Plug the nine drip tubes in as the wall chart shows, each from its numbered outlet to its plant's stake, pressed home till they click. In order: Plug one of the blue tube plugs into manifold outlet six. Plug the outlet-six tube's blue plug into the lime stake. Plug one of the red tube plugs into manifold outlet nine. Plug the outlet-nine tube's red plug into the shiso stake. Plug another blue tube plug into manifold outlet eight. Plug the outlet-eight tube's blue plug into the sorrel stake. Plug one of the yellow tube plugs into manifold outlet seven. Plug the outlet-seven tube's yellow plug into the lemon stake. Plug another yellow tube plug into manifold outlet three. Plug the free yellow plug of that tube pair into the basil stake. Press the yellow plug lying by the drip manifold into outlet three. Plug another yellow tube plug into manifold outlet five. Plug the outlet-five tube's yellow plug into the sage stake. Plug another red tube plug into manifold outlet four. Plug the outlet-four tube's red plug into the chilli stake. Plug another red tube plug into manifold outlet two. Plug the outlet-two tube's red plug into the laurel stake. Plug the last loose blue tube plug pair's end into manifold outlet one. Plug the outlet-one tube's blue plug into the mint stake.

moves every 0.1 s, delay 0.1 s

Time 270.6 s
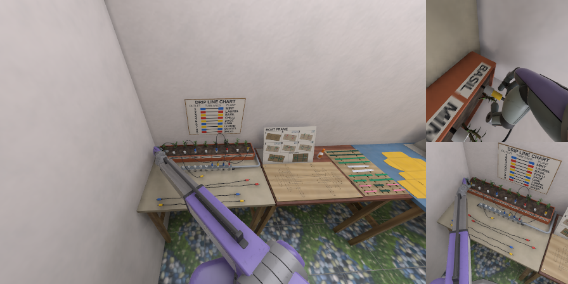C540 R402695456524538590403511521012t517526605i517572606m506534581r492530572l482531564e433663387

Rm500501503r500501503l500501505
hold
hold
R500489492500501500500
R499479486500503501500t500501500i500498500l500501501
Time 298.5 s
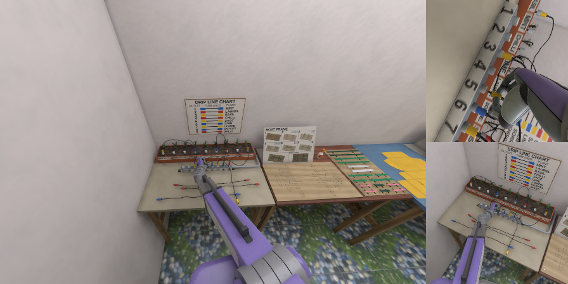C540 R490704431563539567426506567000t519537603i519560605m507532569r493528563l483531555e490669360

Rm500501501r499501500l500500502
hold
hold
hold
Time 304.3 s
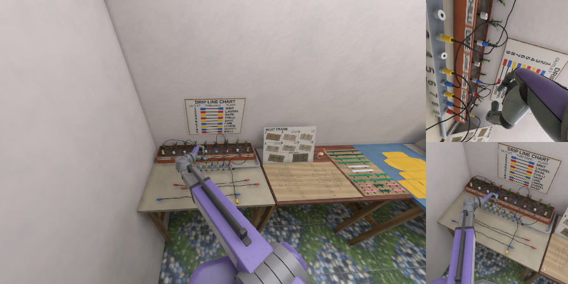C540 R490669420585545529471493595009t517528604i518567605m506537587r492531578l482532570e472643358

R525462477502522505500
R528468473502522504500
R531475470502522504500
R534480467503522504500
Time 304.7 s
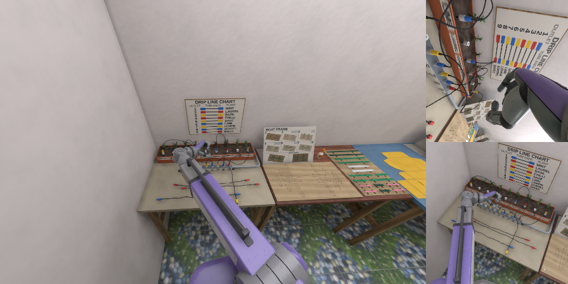C540 R499656410586551506499490599009t517528604i518567605m506537587r492531578l482532570e472629358

R536487466503522505500
R537493465503522505500
R536500466502522505500
R536505466502521504500
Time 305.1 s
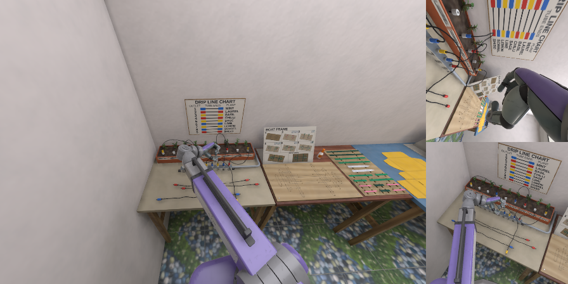C540 R512652396581557485527487595009t517528604i518567605m506537587r492531578l482532570e478623355

R536511466502522504500
R535518467502522505500
R532525470502522505500
R529530474502521505500
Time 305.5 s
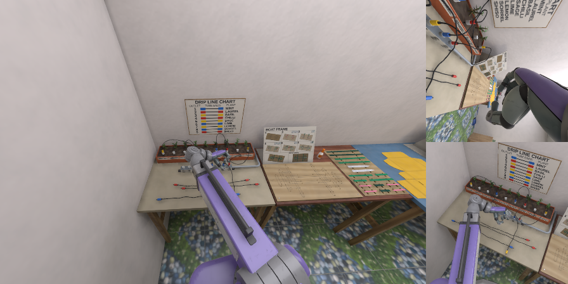C540 R524657382570563465553488584009t517528604i518567605m506537587r492531578l482532570e487625353

R526536477502521505500
R523540481502521505500
R520544484503522505500
R516545488503521505500
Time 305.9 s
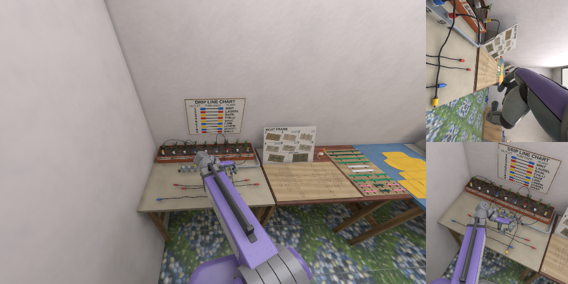C540 R533672373553568450575490565009t517528604i518567605m506537587r492531578l482532570e495633354

R514547490503521506500
R511548492502521506500
R510548493502521506500
R509549494502521505500
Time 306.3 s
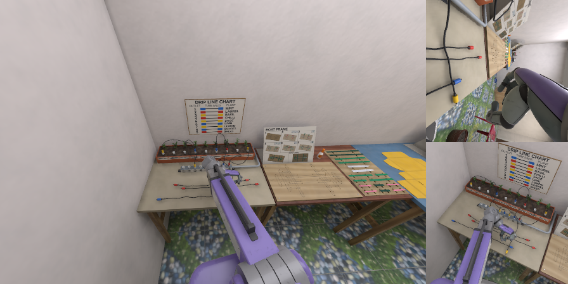C540 R537690369532573440591494541009t517528604i518567605m506537587r492531578l482532570e503645360

R507547495503519505500
R505542496503516505500
R503534497502511504500
R502526497501506502500
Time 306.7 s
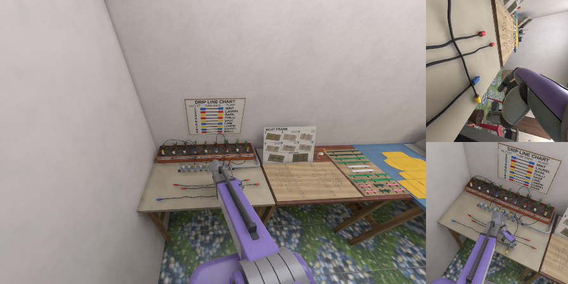C540 R538708367513576436598499518009t517528604i518567605m506537587r492531578l482532570e510658367

R501518498
R501509498
hold
hold
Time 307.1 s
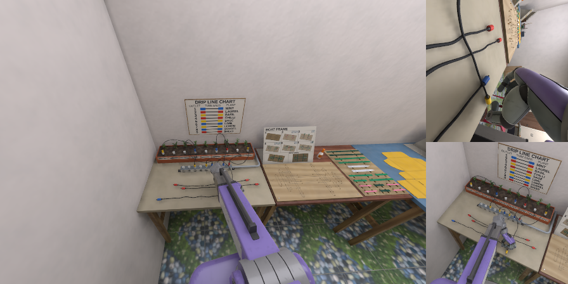C540 R538714366510576436599500515009t517528604i518567605m506537587r492531578l482532570e512665368

hold
R501506495
R502513489
R502517488
R502516490
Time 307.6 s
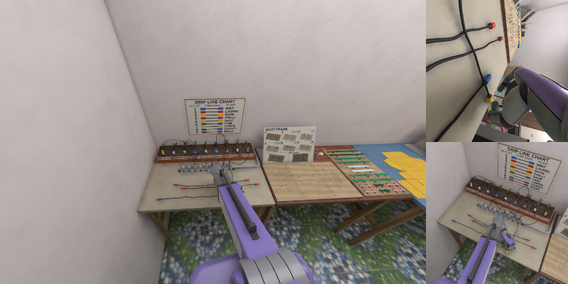C540 R538717364510576436599500515009t517528604i518567605m506537587r492531578l482532570e512667366

R501514494
R501511495
R501506498
hold
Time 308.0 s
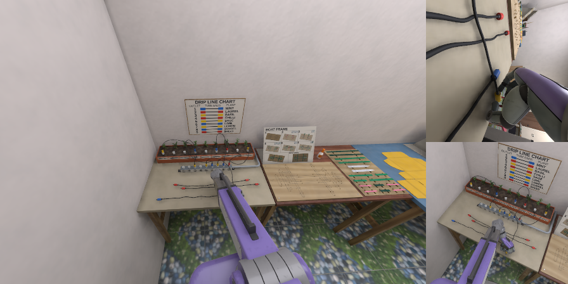C540 R539722361510576436599500515009t517528604i518567605m506537587r492531578l482532570e512671364

Rt500503500i500497500
Rt500505500
Rt501505500
Ri501496500
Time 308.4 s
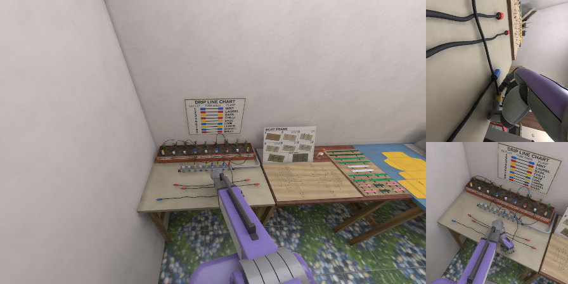C540 R539723361510577437599499515006t517531604i518566604m506537587r492531578l482532570e512671364

hold
Rt501502500
Ri500496500
Rt500502500
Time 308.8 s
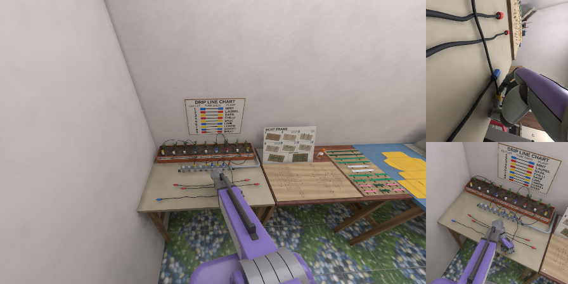C540 R539721364510577437599499515002t517534604i518565604m506537587r492531578l482532570e512670366

Rt500502500
Rt500502500i500496500
Rt500502500
Rt500502500
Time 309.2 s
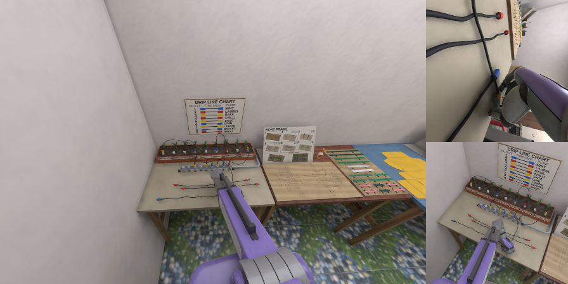C540 R539721364510577437599499515000t517536604i518564604m506537587r492531578l482532570e512670366

Rt500502500i500496500
Rt501498500i501496500
Rt501505496i501492496m500499498r500500498l501500499
Rt502514490i503484490m500498496r500499496l501499497
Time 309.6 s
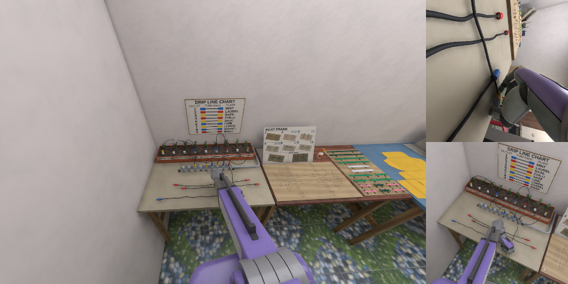C540 R539721364510577437599499515000t518536603i518562604m506536586r492531578l482532570e512670366

Rt503521486i505480486m500498496l502499496
R499502500500499501500i503482488m500498496r500499496l502499496
Rt504521487i501482489m500498496r500499496l502500496
Rm500499496r500499496l501499496
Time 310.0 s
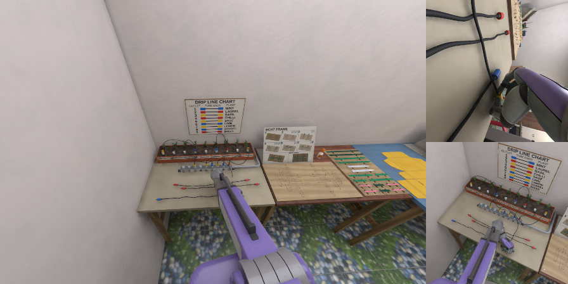C540 R539723361510577437599500516000t517538603i519560602m507534581r492530574l483531565e512671364

R501502499m500499496r500499496l501499496
Rt504521485m500499496r500499496l501499496
Rm500499496r500499496
R501501499m500499496r500499496
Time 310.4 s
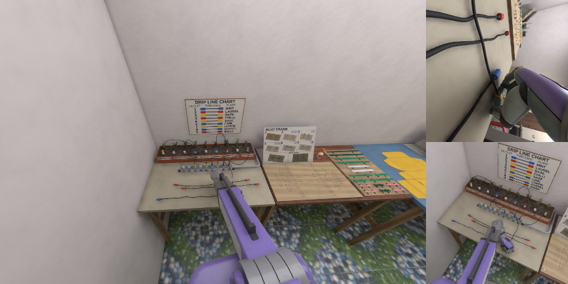C540 R539723361510577437599500516000t517538603i519560602m507533577r492529570l484530560e512671364

R501498499m500499496r500499496l500501499
R501494500
R501490502m500500497r500500497l500501499
R501486504t504517488i503485491m500500497r500500497l500501498
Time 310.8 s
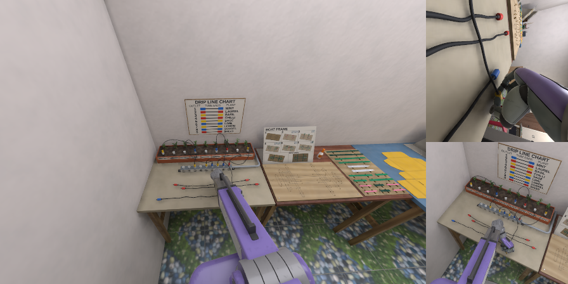C540 R539721361510577437599500516000t517538603i519560603m507532572r492528567l484530558e512670363

R502482506502500501500t503513491i502489494m500500497r500500496l500500498
R502478508505500502500t502509494i501492497l500500498
R502472512508500503500r499501498
R503467517511500503500l500500501
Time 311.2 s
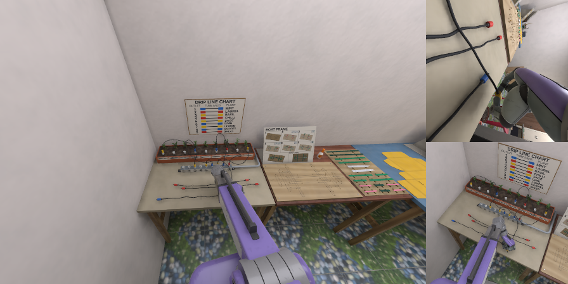C540 R539714364509580440599501516000t518538604i519561604m507532569r493528563l483531555e513664364

R504460523513500504500t502510493i502490494m500501500
R505454528516500505500t502513491i502488492
R505452533518500506500t502515490i503486491l501500501
R505452536519500506500t503517488i504484490
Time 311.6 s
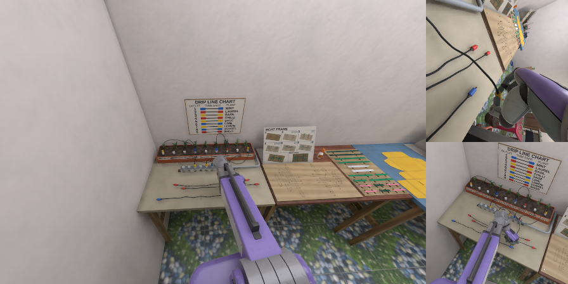C540 R540699374504589455599504516000t518538603i518561604m507532569r492528564l483531556e516648365

R506453538519500506500t503519487i504483489
R506454540519500506500t503521485i504481487
R506457542519500506500
R506460544519500506500
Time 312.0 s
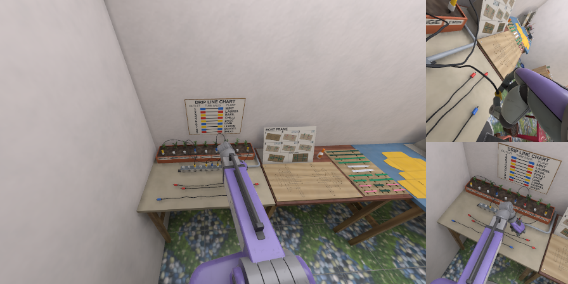C540 R542681390496598479598508517000t518538603i519560603m507532569r492528564l483531556e520630367

R507463546519500506500
R507466548519500506500
R507471550519500505500
R507475553519500506500
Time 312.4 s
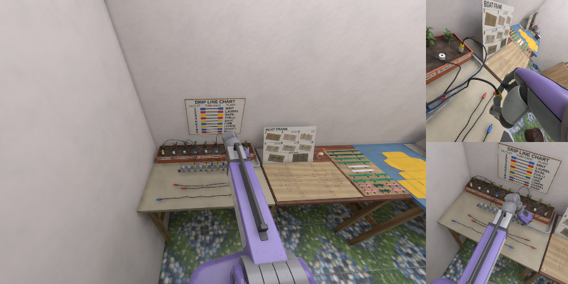C540 R544667409488599502597512519000t517538603i519560604m507532570r492528564l483531556e525617373

R507480555520499506500
R508485557520500506500
R507491557520500506500
R507496558520500506500
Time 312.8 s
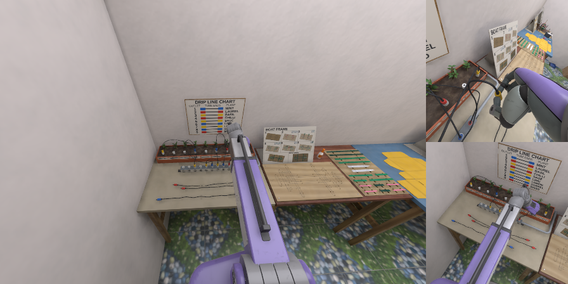C540 R546660431480594526596514523000t517538603i519560604m507532570r492528564l483531556e530612381

R507503559520500506500
R507511557520500506500
R507526548520500506500
R505540537520500506500
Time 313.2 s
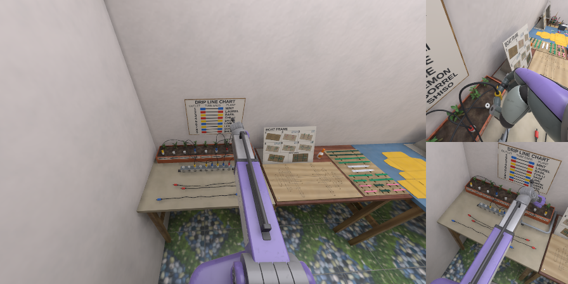C540 R548662454473583548595515526000t517538603i519560604m507532570r492528564l483531556e535617393

R503553522517500506500
R502557509514500505500
R501552501509500503500
R501544499t504522484i504479485
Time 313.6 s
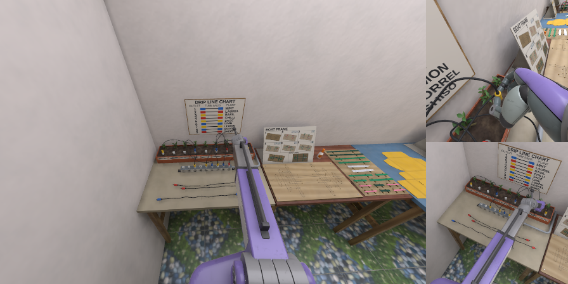C540 R549680463468570564594516530000t517538603i519560604m507532570r492528564l483531556e539637395

R500533499
R500525499
R500514499t504521485i504481486
Rt503517489i503485490m500500499r500500498
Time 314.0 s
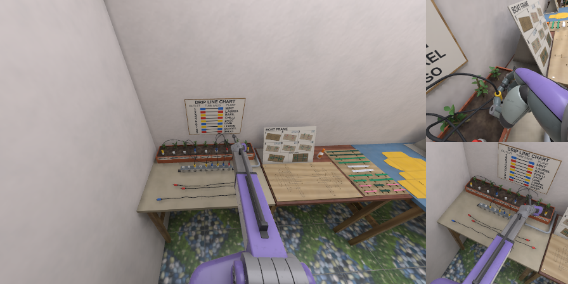C540 R549693463468568566594516530000t517538603i519560604m507532570r492528564l483531556e539651394

Rt502512493i502489494m500499499l500500499
Rt502511494i502490495m500500499
Rl501500501
Rm500500501
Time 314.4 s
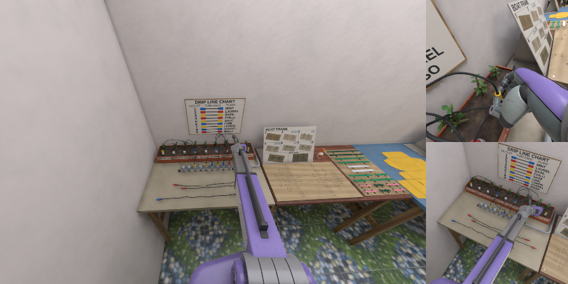C540 R549693463468568566594516530000t517538604i519561604m507532569r492528563l483531555e539652394

R501500498501500498500
R501500496502500494500
R500501496502500493500
R500502498
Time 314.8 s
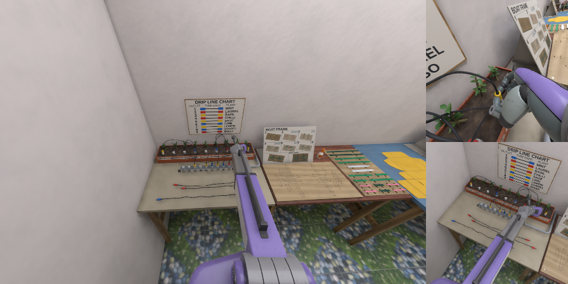C540 R549694462471569567595511530000t517538604i519561604m507532569r492528563l483531555e538653393

R500504499r500501500
R501505500
R500504499
R501503499t502514492i502487492
